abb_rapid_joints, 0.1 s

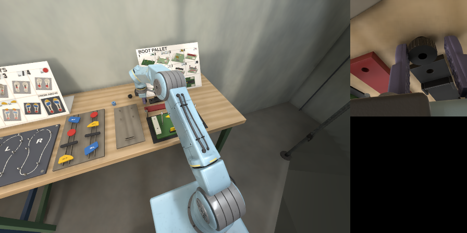R joints -5 55 13 61 -34 77 -79, 713 120 878, 0 0 -100, 97 -26 0, 36. Torso joints 460. Camera 15 158 1448, 65 -23 -73, -34 -94 0
MoveAbsJ [-4.6,55.4,13.1,60.5,-33.8,76.9,-79.4], vmax, fine, tool0;
g_MoveTo 36.3;
Set_torso [460.2];

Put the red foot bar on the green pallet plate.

MoveAbsJ [-4.6,55.0,13.1,60.7,-33.9,77.2,-79.5], vmax, fine, tool0;
